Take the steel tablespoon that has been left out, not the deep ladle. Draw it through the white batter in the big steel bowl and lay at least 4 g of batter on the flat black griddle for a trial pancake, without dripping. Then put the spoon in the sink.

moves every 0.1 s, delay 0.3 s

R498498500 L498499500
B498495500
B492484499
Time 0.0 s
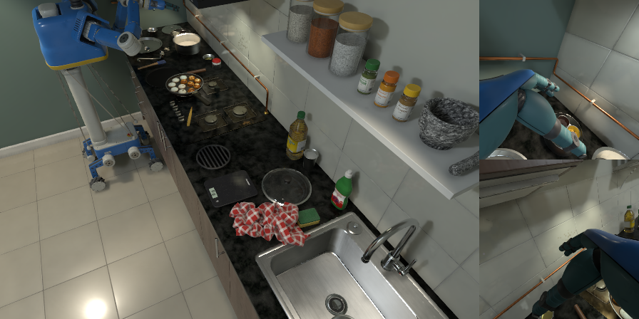C545 R392689762550549571584490447096t515488623i521606624m504606625e351701665 L341726866587550503502501400096t515512623i521394624m504394625e258775846

B485469498
R500499491 B480458497
B478454496
B480458497
L502498496 B485470498
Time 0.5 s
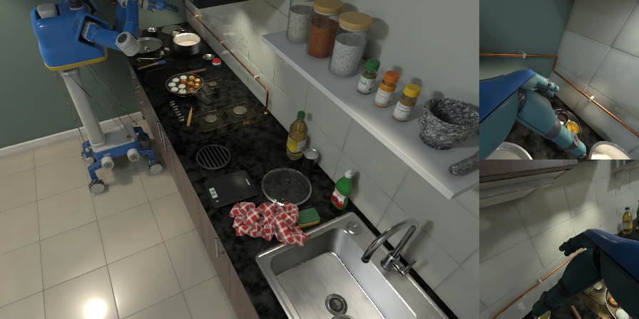C545 R392689757551550570584489447096t515488623i521606624m504606625e351701658 L341728860587549502502500400096t515512623i521394624m504394625e258775840

B493485499
hold
hold
hold
hold
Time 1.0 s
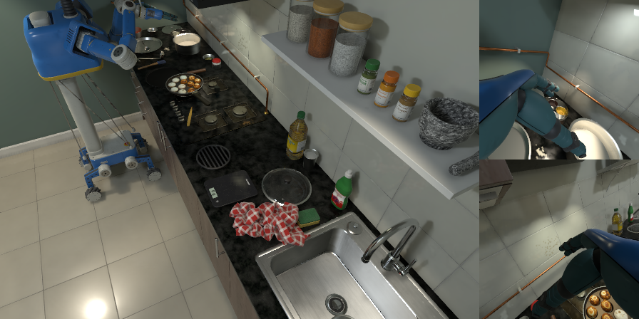C545 R395690729551548571584491446096t515488623i521606624m504606625e352701637 L345725834587550502501503400096t515512623i521394624m504394625e260775820

hold
hold
hold
hold
hold
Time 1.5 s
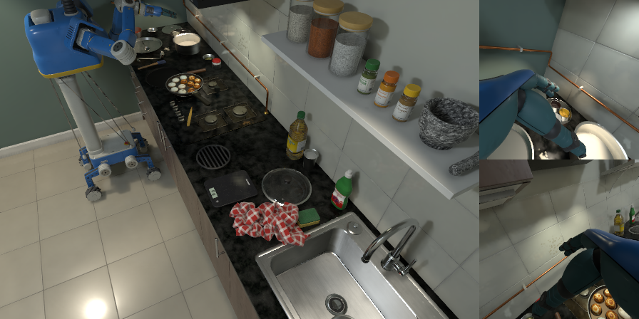C545 R393689736551549570584490446096t515488623i521606624m504606625e351701639 L343726840587549501501501400096t515512623i521394624m504394625e260775821

hold
L494502504501503501500t500490501i500510501m500511500 B500500500
L491506505502506504500t500489501i500512501m500512500
L488511507504509506500t500486501i500513500m500512500
R499499499 L486514508505512508500t500488500i500511500m500512500
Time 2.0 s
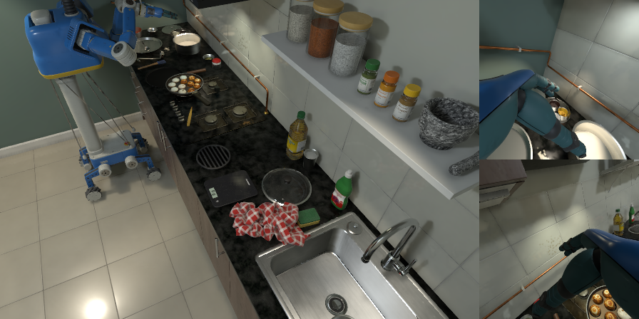C545 R394689735551549571584490446096t515488623i521606624m504606625e351701638 L344726839587550501501501400096t515512623i521395624m504394625e260775820

L483517510505514509500t500488500i500512500m500512500
L482519511505516509500t500488500i500512500m500512500
L482520511506516510500t500489500i500512500m500512500
L482520512506516510500t500490500i500512500m500512500
L482519511506516510500t500491500i500512500m500512500
